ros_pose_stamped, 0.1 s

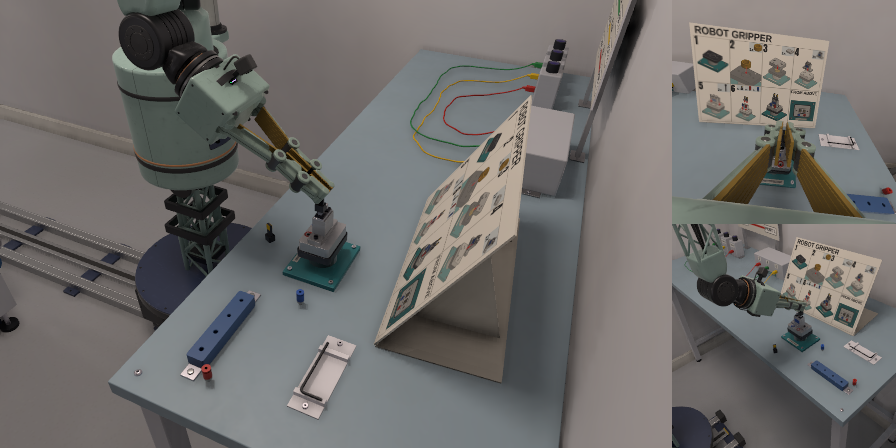R 627 -418 172, 82 -1 -57, -2 -100 0, 6. Camera 928 -1038 629, -31 73 -61, 91 41 2
pose: {position: {x: 0.6266, y: -0.4185, z: 0.1720}, orientation: {x: 0.886, y: -0.008, z: 0.463, w: 0.004}}
gripper: {position: 0.0056}

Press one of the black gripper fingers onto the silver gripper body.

pose: {position: {x: 0.6266, y: -0.4185, z: 0.1670}, orientation: {x: 0.887, y: -0.007, z: 0.463, w: 0.004}}
gripper: {position: 0.0000}
